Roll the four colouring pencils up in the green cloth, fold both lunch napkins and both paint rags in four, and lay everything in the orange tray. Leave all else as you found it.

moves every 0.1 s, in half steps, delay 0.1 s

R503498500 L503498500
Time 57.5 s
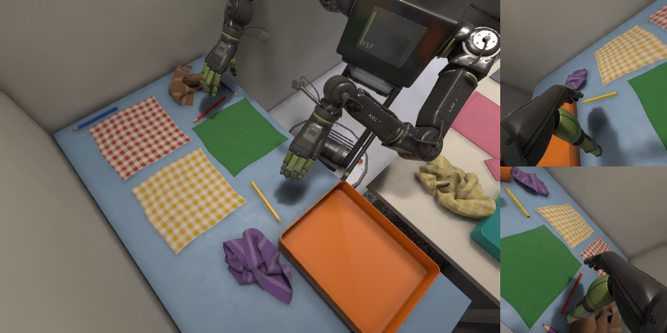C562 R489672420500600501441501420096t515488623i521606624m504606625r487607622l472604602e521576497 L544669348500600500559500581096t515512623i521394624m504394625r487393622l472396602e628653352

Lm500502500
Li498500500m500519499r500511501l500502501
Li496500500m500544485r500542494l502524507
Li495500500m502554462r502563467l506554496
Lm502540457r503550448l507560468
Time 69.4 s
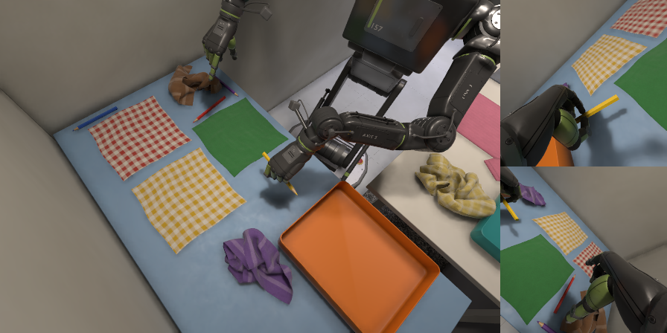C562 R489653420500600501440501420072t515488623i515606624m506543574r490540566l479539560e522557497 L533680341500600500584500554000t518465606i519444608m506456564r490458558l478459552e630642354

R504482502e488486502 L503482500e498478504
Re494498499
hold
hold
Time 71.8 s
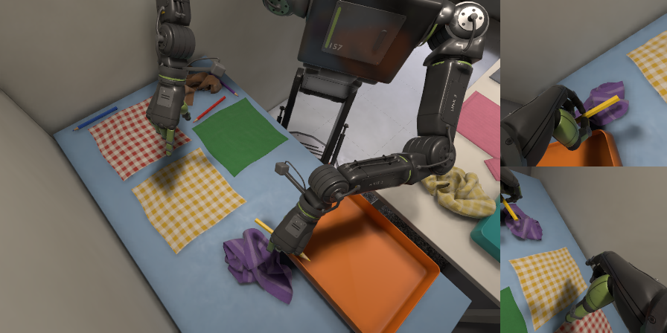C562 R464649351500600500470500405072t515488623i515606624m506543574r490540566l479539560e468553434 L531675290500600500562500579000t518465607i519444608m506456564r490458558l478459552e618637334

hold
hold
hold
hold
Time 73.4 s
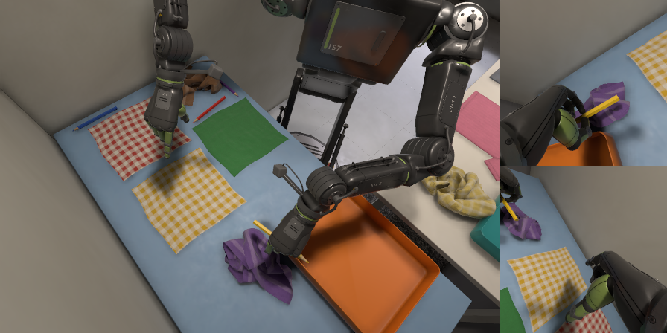C562 R463649350500600501470501405072t515488623i515606624m506543574r490540566l479539560e468553433 L530676290500600500562500579000t518465607i519444608m506456564r490458558l478459552e618637334

R497498500497500503500e489514509
R494498499497500503500e483522514
R490496500495500504500e480528519
R485494497495500507500e477534522
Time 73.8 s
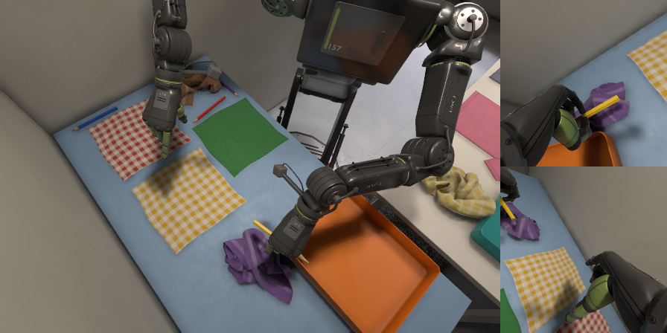C562 R461649350499600499470499405072t515488623i515606624m506543574r490540566l479539560e466556435 L530676290500600500562500579000t518465607i519444608m506456564r490458558l478459552e618637334

R482496497492502506500e475542526
R478496495491504508500e473550527
R472494494489506509500e473558530
R469492494488508510500e473566533
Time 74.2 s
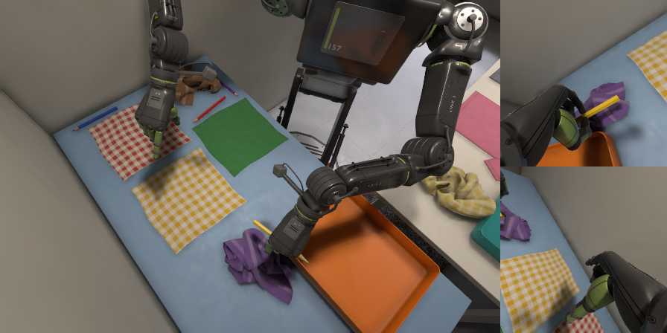C562 R456649348493600493468491406072t515488623i515606624m506543574r490540566l479539560e460565441 L530676290500600500562500579000t518465607i519444608m506456564r490458558l478459552e618637334

R465492495486510511500e474574532
R459490495485512513500e477582532
R455488496485516513500e481588531
R452488498482520512500e486598527
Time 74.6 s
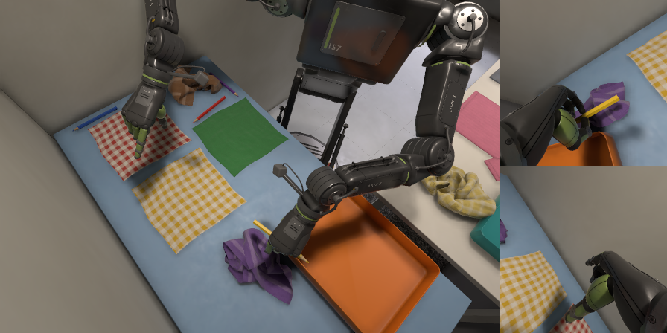C562 R447648346484597484462478410072t515488623i515606624m506543574r490540566l479539560e455581449 L530676290500600500562500579000t518465607i519444608m506456564r490458558l478459552e618637334

R448488503482524512500e492602528
R445488509482528512500e500604518
R443490516482532510500e506606513
R444494523481536508500e513608510
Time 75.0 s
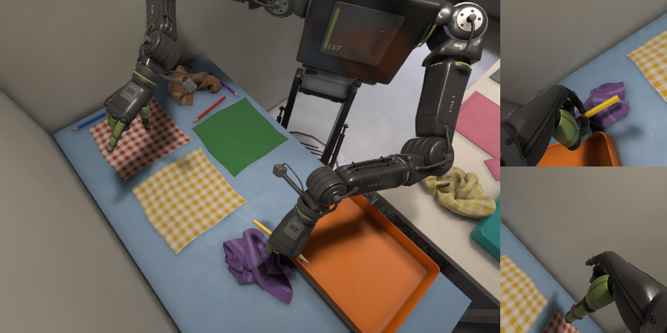C562 R434645347472592475448463423072t515488623i515606624m506543574r490540566l479539560e453603454 L530676290500600500562500579000t518465607i519444608m506456564r490458558l478459552e618637334

R444504530481540505500e521612504
R448506535483542504500e527608496
R453510541486544501500e534604491
R457518548487546497500e540600483
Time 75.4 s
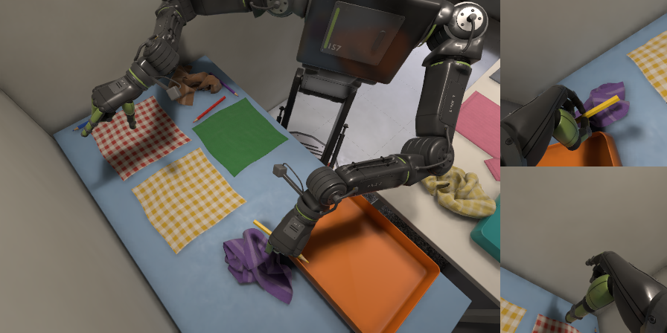C562 R421646353461588473429452448072t515488623i515606624m506543574r490540566l479539560e458627455 L530676290500600500562500579000t518465607i519444608m506456564r490458558l478459552e618637334

R463524553488548495500e545594479
R470528558486550493500e548588474
R475532562487550490500e550582469
R484538565489550486500e553572467
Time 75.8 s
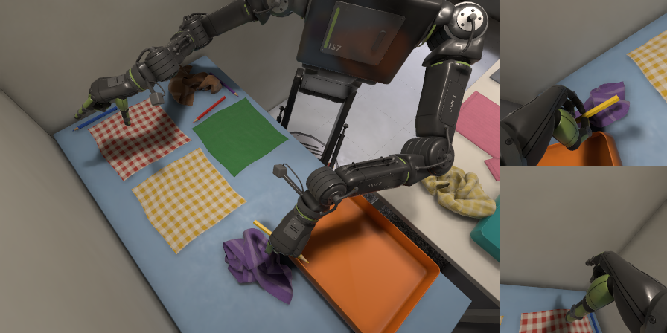C562 R412653366457588480413453483072t515488623i515606624m506543574r490540566l479539560e467648451 L530676290500600500562500579000t518465607i519444608m506456564r490458558l478459552e618637334

R492540563490550485500e553562464 L501496502
R501544561491548486500e551554464
R508546558493544485500e549548465
R515544553495540484500e546538465
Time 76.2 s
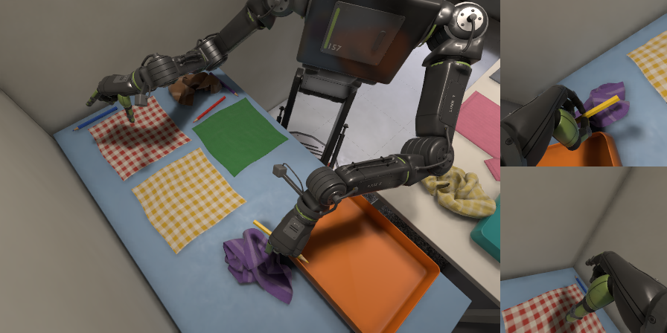C562 R411663380461591488409464520072t515488623i515606624m506543574r490540566l479539560e479662444 L530676290500600500562500579000t518465607i519444608m506456564r490458558l478459552e618637334

R518540544496536485500e540530467
R520536538497532487500e534524469
R523532531498526488500e530520473
R520524525500520490500e523514478
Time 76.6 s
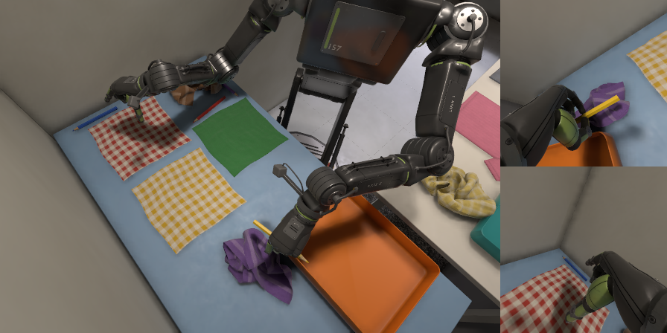C562 R415672390469595494414475544072t515488623i515606624m506543574r490540566l479539560e489670437 L530676290500600500562500579000t518465607i519444608m506456564r490458558l478459552e618637334

R518518519501516492500e516508485
R512510511501510494500e510504490
R507504505
hold
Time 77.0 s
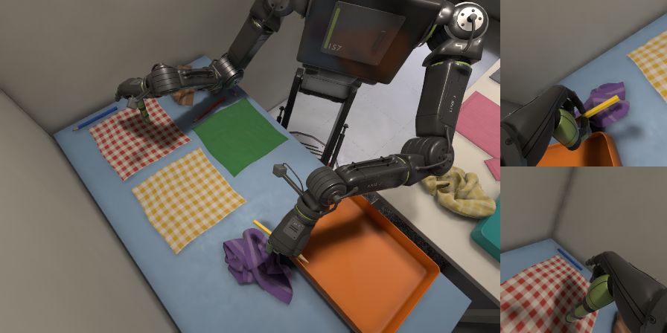C562 R418676393474596497418479553072t515488623i515606624m506543574r490540566l479539560e493672434 L530676290500600500562500579000t518465607i519444608m506456564r490458558l478459552e618637334

hold
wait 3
R504494502
R504492502
hold
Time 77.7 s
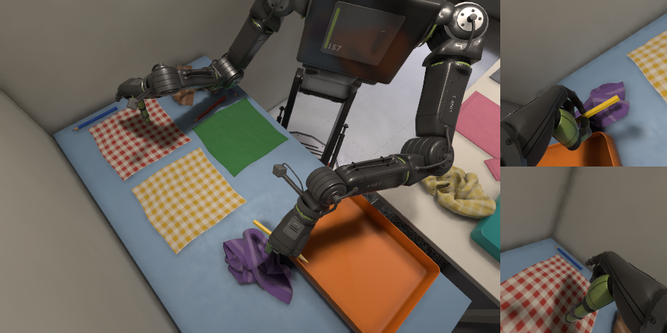C562 R419676393474596497418479553072t515488623i515606624m506543574r490540566l479539560e493672434 L530676290500600500562500579000t518465607i519444608m506456564r490458558l478459552e618637334

hold
hold
R497500503498502501500t500511501i500489501
R490504503498504501500
R481508505497504500500t500513501i500486501
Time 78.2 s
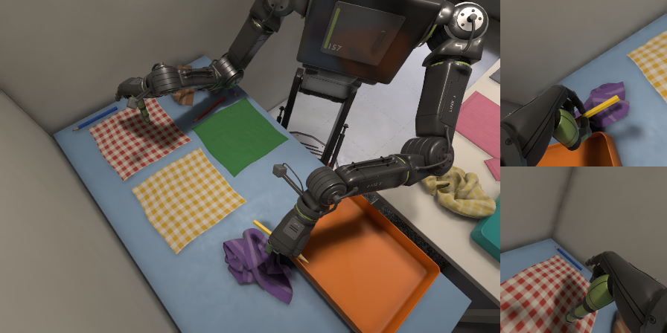C562 R418676393473596497418479553067t515491624i515602625m506543574r490540566l479539560e493672434 L530676290500600500562500579000t518465607i519444608m506456564r490458558l478459552e618637334

R477508506497506500500t500512500i500487500
R477510506498506501500t500513500i500487500
R477510506498506501500t500512500i500488500
R475510507497506500500t500511500i500488500
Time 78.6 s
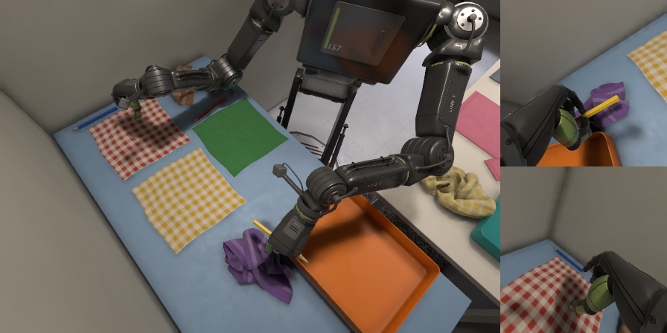C562 R413679394473596497420480557041t515508624i515584625m506543574r490540566l479539560e492672433 L530676290500600500562500579000t518465607i519444608m506456564r490458558l478459552e618637334

R475510507497506500500t500510500i500488500
R477510506498506501500t500509500i500488500
R477508506497506503500t500509500i500495500
R475508507497506503500t500509500i500495500
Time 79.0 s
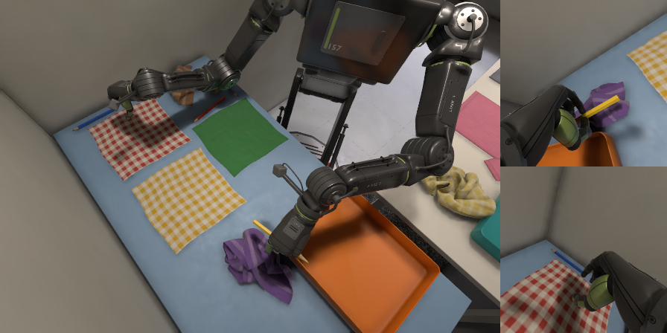C562 R407682395473596496423481561021t515520625i515569625m506543574r490540566l479539560e490671431 L530676290500600500562500579000t518465607i519444608m506456564r490458558l478459552e618637334

R474510506498506501500t501508498i501490497m500500499r500500499l500500499
R475510505497508500500t500503500i500497500m500501500r500501500l501500500
R477510506497506500500t501510497i501491497m500500499r500500499l500500499
R475508507498506501500t502522493i503481493m500500497r500500497l500500498
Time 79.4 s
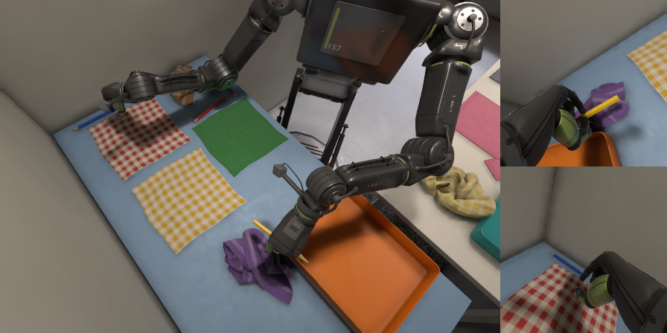C562 R401685396473596496426482565007t516530624i516560624m506543574r490540566l479539559e488669429 L530676290500600500562500579000t518465607i519444608m506456564r490458558l478459552e618637334

R475508507498506501500t500502500i500498500m500499500r499500500l500500501
R477510506497506503500t499491503i498511504m500500502r500500501l500500501
R477510506497506503500m500500502e483488496
R475510507498506501500
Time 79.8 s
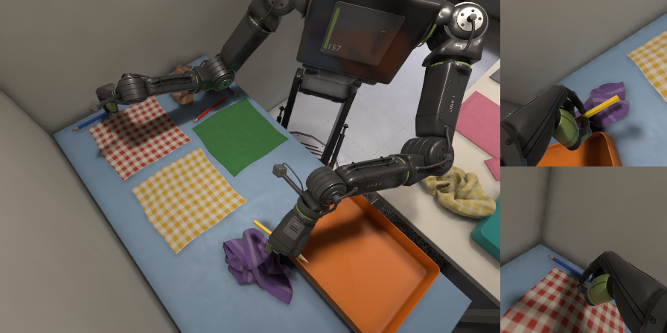C562 R395687398472596495429482569000t516536623i516557624m506543574r490540565l479539559e486667427 L530676290500600500562500579000t518465607i519444608m506456564r490458558l478459552e618637334

R475508507497506500500
R477508506497506500500
R475510505498506501500
R477510506498506501500
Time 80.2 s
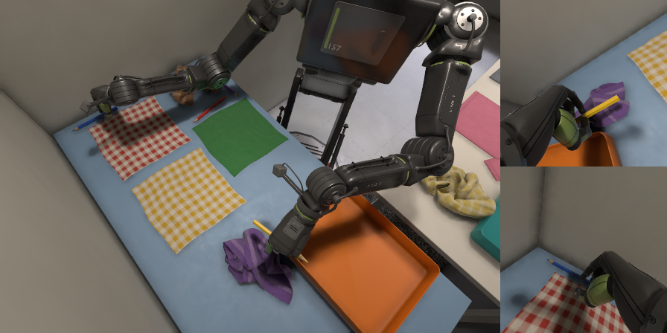C562 R389690399472596495433484572008t515530624i515563626m506543574r490540566l478539559e482665426 L530676290500600500562500579000t518465607i519444608m506456564r490458558l478459552e618637334

R477508506497506503500
R475508507496506501500
R477510506497506500500
R481506505498506501500
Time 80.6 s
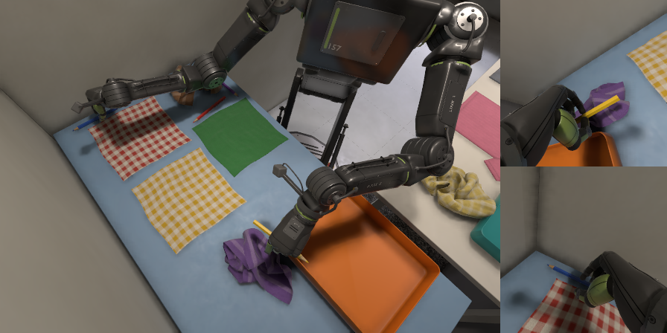C562 R383693400471596495436485576008t515530624i515563626m506543574r490540566l478539559e479661423 L530676290500600500562500579000t518465607i519444608m506456564r490458558l478459552e618637334

R487502503
hold
R501498502
hold
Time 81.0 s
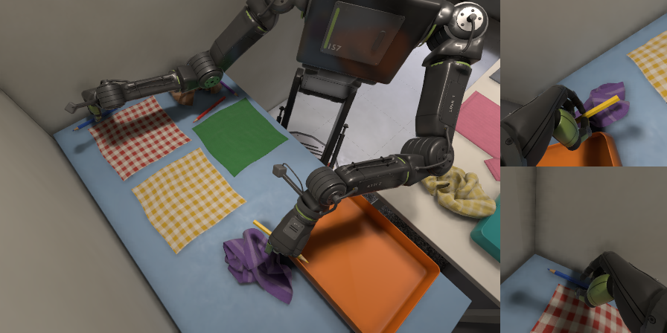C562 R379695400470595495438485577008t515530624i515563626m506543574r490540566l478539559e477659422 L530676290500600500562500579000t518465607i519444608m506456564r490458558l478459552e618637334

hold
R501498504
R498500507
R495502509
R493504511
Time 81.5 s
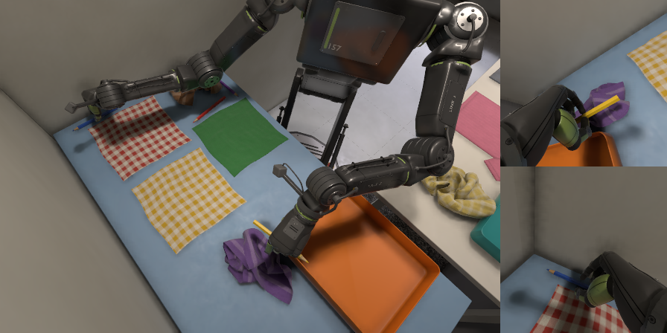C562 R379696401470595495438485577008t515530624i515563626m506543574r490540566l478539559e476659422 L530676290500600500562500579000t518465607i519444608m506456564r490458558l478459552e618637334

R495504512
R495504512
R493504511
R495504509
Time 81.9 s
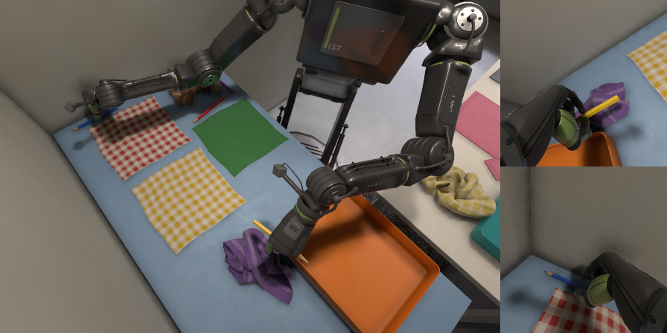C562 R377697404470595495438485577008t515530624i515563626m506543574r490540566l478539559e476658423 L530676290500600500562500579000t518465607i519444608m506456564r490458558l478459552e618637334

R498506507
R499506506
R501506504
R503506503
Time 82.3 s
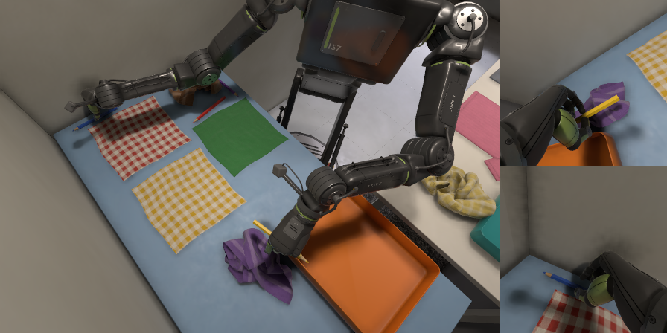C562 R376699405470595495438485577008t515530624i515563626m506543574r490540566l478539559e475658423 L530676290500600500562500579000t518465607i519444608m506456564r490458558l478459552e618637334

R503506500
R503506500
R503508500
R504508502
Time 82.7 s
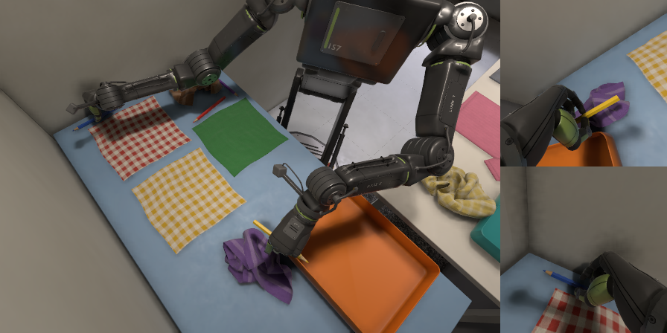C562 R376701405470595495438485577008t515530624i515563626m506543574r490540566l478539559e475658423 L530676290500600500562500579000t518465607i519444608m506456564r490458558l478459552e618637334

R504504502
R504502502
hold
hold
R503500500
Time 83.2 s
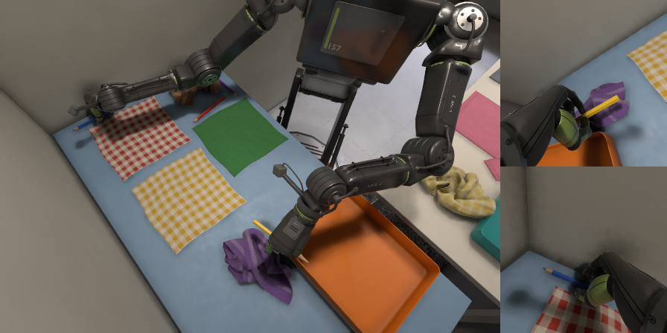C562 R376703405470595495438485577008t516530624i515563626m506543574r490540566l478539559e475658423 L530676290500600500562500579000t518465607i519444608m506456564r490458558l478459552e618637334

R503504500t499499500
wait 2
R501500502t499503501i500494500
R501498502
Rt500504500i501494500
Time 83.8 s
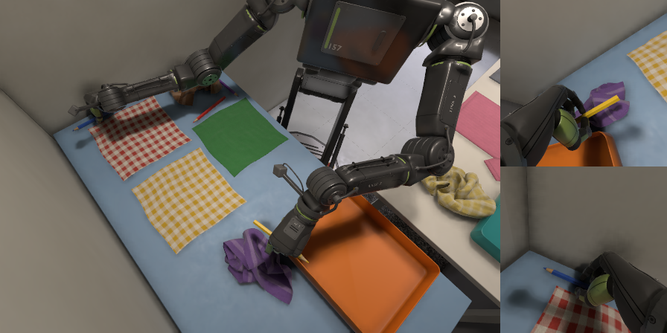C562 R376703405470595495438485577007t515531624i515562626m506543574r490540566l478539559e475658422 L530676290500600500562500579000t518465607i519444608m506456564r490458558l478459552e618637334

Rt500506500i501494500
Rt500506500i501494500
R504498502t500501499i501496499
Rt500505498i501494497m500500499
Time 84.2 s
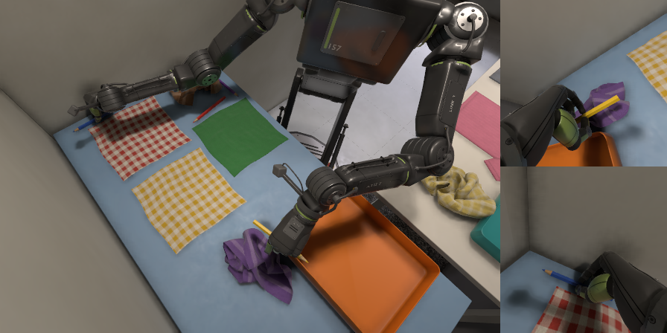C562 R376703405470595495438485577000t515536625i516556627m506543574r490540566l478539559e475658422 L530676290500600500562500579000t518465607i519444608m506456564r490458558l478459552e618637334

Rt500508497i501492497m500500497r500500498l501500498
Ri501495498r500500497
Rt501510497i501497498m500500497l501500497
Ri500497498m500500497r500500497
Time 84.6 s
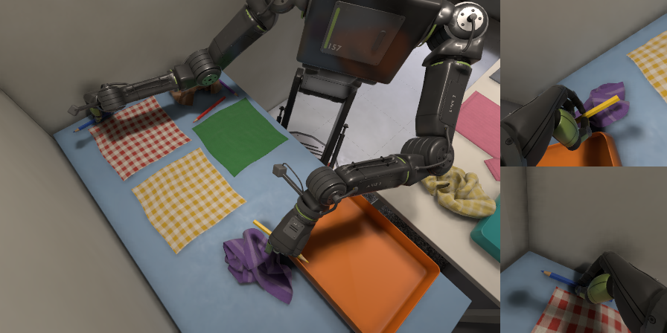C562 R376703405470595495438485577000t515534625i517552626m506543572r490540564l479539558e475658423 L530676290500600500562500579000t518465607i519444608m506456564r490458558l478459552e618637334

R503496500i500497498m500500497l500500498
R504492499
R504488499i501497498m500501498r500501498l500501499
R506488501t500510498i501494498l500501499
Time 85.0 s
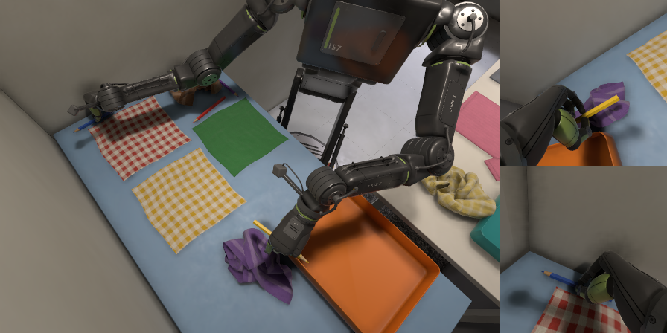C562 R376702405470595495438485577000t516538624i517550625m506543568r490540561l479539555e475658423 L530676290500600500562500579000t518465607i519444608m506456564r490458558l478459552e618637334

R506486501i501493498
R504486499t500511497i501492497m500500499r499501499l500501499
R503484500t501510498i501493498
R503484500t501513496i502489496m500500498r500501498l500501498
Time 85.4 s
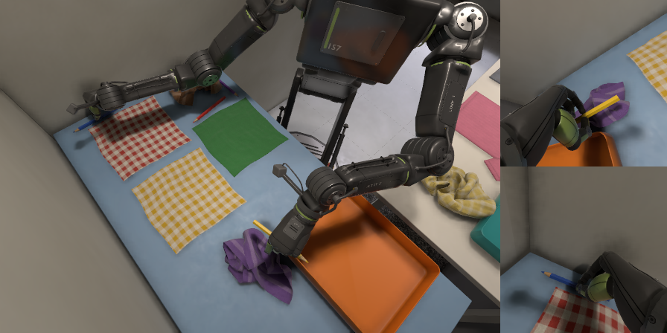C562 R376700404470595495438485577000t515540624i517550625m506544567r490541560l479540554e475658423 L530676290500600500562500579000t518465607i519444608m506456564r490458558l478459552e618637334

Rm500500498r500501498
Rt501506498i501496498m500500499r500501499
Ri500497499m500500502r500500501l501499501
Rt500502499i500499500m500499504r500499504l501498503
Ri500501500m500499506r500499505l501498504
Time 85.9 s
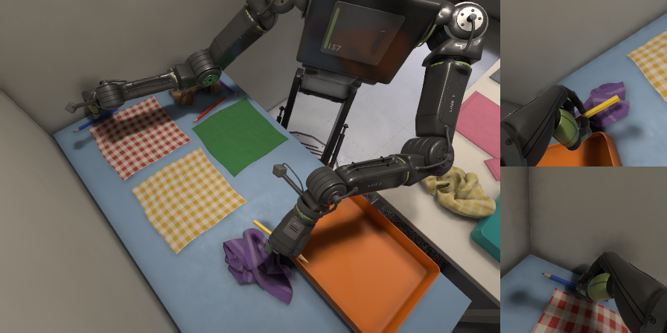C562 R376699404470595495438485577000t515540625i517550625m506544565r490542558l478541553e475658423 L530676290500600500562500579000t518465607i519444608m506456564r490458558l478459552e618637334

Rt500506498i501496498m500500504l500499503
Ri501495498m500500501r500500501l500500501
R504496502499500498500t500501500i500499500m500500501r500500501l500500501
R503498503495500497500t500494500i499507501m500500502r500500502l500500502
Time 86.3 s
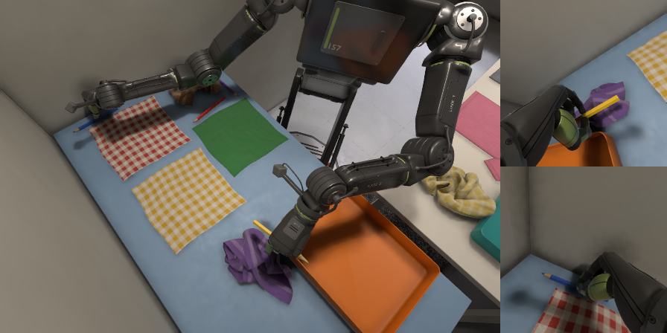C562 R376699404470595495438485577000t514541624i517552625m506544571r490541563l479539557e475658423 L530676290500600500562500579000t518465607i519444608m506456564r490458558l478459552e618637334

R503498503493498495500t500489500i498512500m500500504
R503500503493496495500r500500502l500500502
R501500504492496494500
R501502504492496494500r500499501
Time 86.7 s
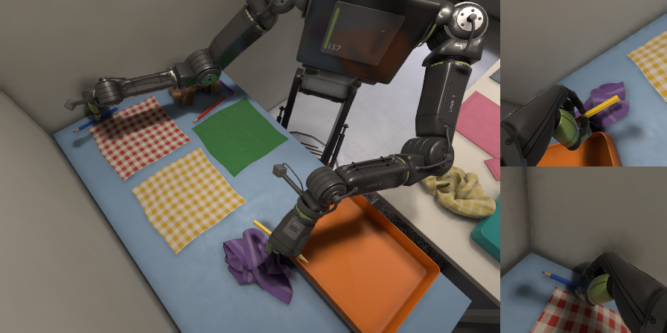C562 R377699404474596491437490577006t514532624i515562626m506543574r490541565l478539559e475658423 L530676290500600500562500579000t518465607i519444608m506456564r490458558l478459552e618637334

R503502503492496494500
R503502503492498494500
R503502503495498497500
R503504503497498497500
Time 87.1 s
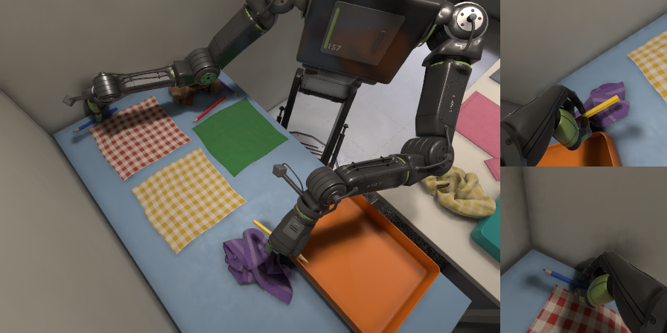C562 R377701404479597484435498576009t515530624i515564626m506544575r490540566l478539559e474657424 L530676290500600500562500579000t518465607i519444608m506456564r490458558l478459552e618637334

R504506502
R501506502
R503508500
R503504500
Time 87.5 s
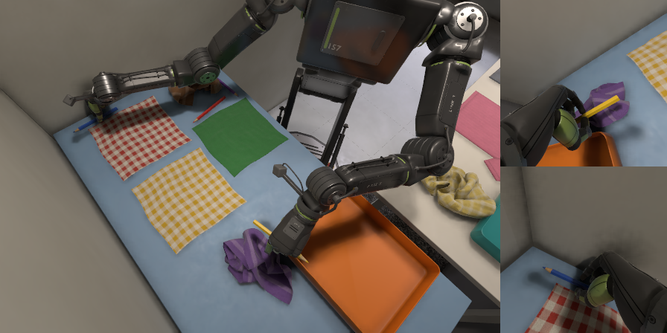C562 R377703405481597483434500575009t515530624i515564626m506544575r490540566l478539559e474657424 L530676290500600500562500579000t518465607i519444608m506456564r490458558l478459552e618637334

R503504500
hold
R504502502
hold
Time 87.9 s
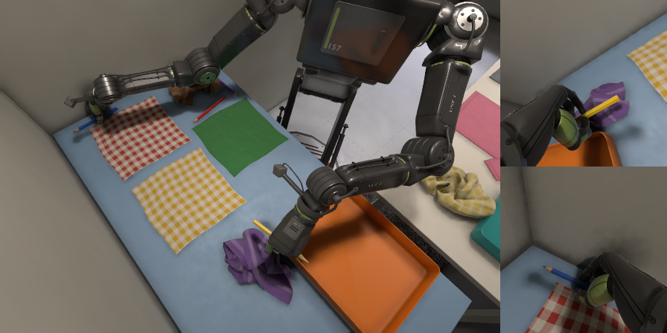C562 R377704404480597483434500575009t515530624i515564626m506544575r490540566l478539559e474657424 L530676290500600500562500579000t518465607i519444608m506456564r490458558l478459552e618637334

Rt501500501
hold
Rt501505500i501495500
Rt500506500i501494500
Rt500506500i501494500
Rt500506500i501494500
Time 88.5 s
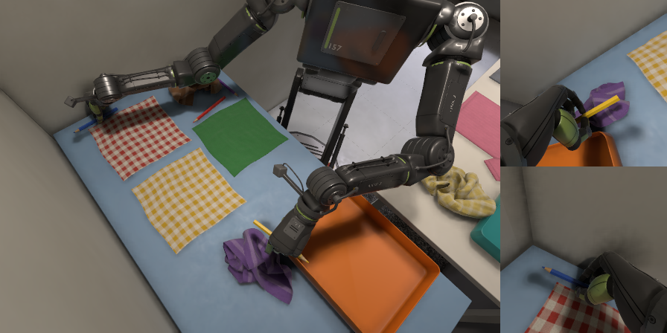C562 R377704404481597483434500575003t515533625i516559626m506544575r490540566l478539559e474657424 L530676290500600500562500579000t518465607i519444608m506456564r490458558l478459552e618637334

Rt500507500i501494500
Rt500504499i500497499
Rt500510497i501491497m500500498r500500499l501500499
Rt500512497i501490497m500500497r500500497l501500497
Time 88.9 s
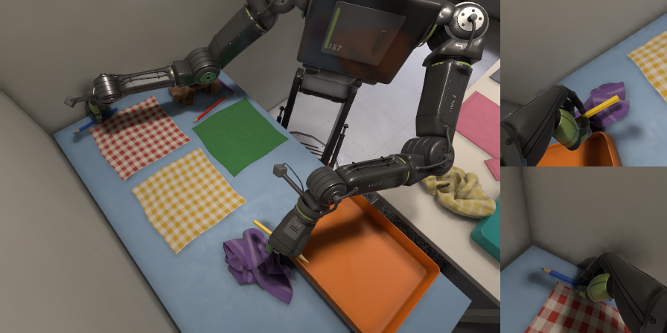C562 R377703404481597483434500575000t515535626i516556626m506544575r490540566l478539559e474657424 L530676290500600500562500579000t518465607i519444608m506456564r490458558l478459552e618637334

Rm500500497
Rt500511497m500500497r500500497l500500497
Rm500500497r500500497
hold
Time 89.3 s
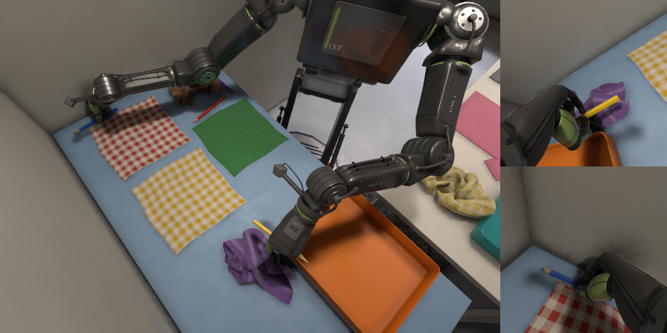C562 R377703404480597483434500575000t515536626i516555626m506544571r490540562l479539556e474657424 L530676290500600500562500579000t518465607i519444608m506456564r490458558l478459552e618637334

Rm500500497r500501498l500501498
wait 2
R504498502
R504492502
R504488502m500500499r499501499
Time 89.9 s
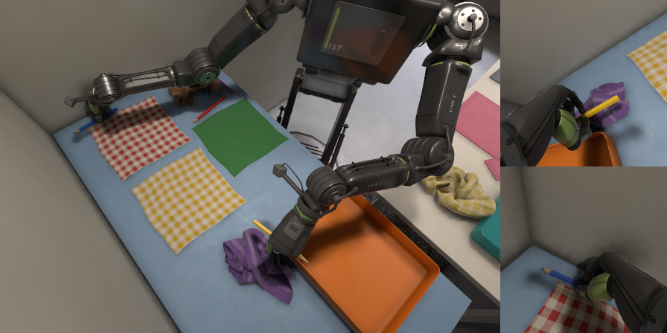C562 R377703404481597483434500575000t515536625i516555626m506544567r490541560l479540554e474657424 L530676290500600500562500579000t518465607i519444608m506456564r490458558l478459552e618637334

R504484502
R504482499
R504482499
R503482500
